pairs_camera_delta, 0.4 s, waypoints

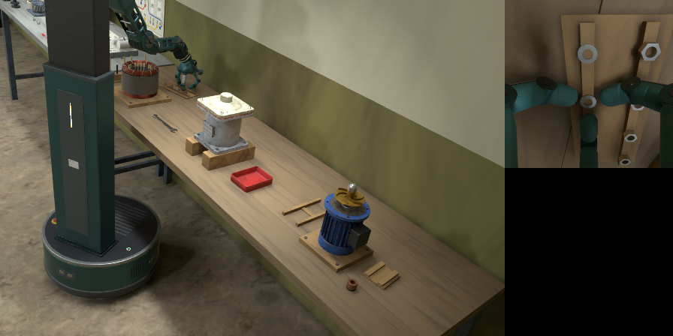R -336 -398 2500, -14 85 51, -92 8 -38, 25, tips 0 -21 136, 18 10 137, -18 10 136. Base. Camera 986, 13 -85 -51

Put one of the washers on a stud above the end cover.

position x=+0 y=+0 z=+0 rotation rx=+0.0 ry=+0.0 rz=+0.0 grip=-9 thumb thumb_x=+0 thumb_y=+5 thumb_z=+0 index index_x=-4 index_y=-3 index_z=+0 middle middle_x=+4 middle_y=-2 middle_z=+1 | base forward=+0 left=+0 turn_left=+0.0
